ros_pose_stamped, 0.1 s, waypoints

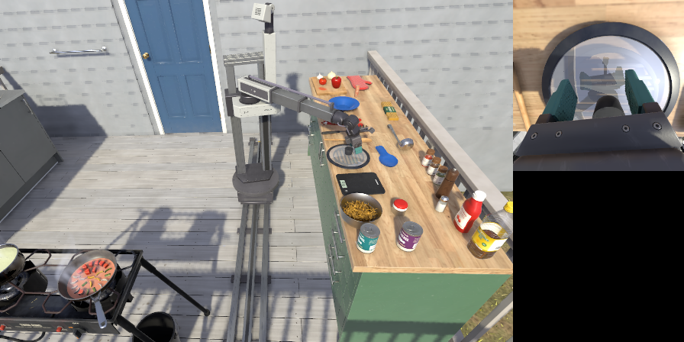R 699 554 975, 1 31 -95, 100 -1 0, 70. Base. Camera 2002 -141 1962, -77 6 -63, 12 99 -6
pose: {position: {x: 0.6988, y: 0.5540, z: 0.9754}, orientation: {x: -0.703, y: -0.694, z: -0.113, w: 0.109}}
gripper: {position: 0.0695}
base: {forward: 0.0000, left: 0.0000, turn_left: 0.000}

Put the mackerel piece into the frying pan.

pose: {position: {x: 0.6865, y: 0.5799, z: 0.9905}, orientation: {x: -0.695, y: -0.672, z: -0.185, w: 0.176}}
gripper: {position: 0.0627}
base: {forward: 0.0003, left: -0.0005, turn_left: 0.000}
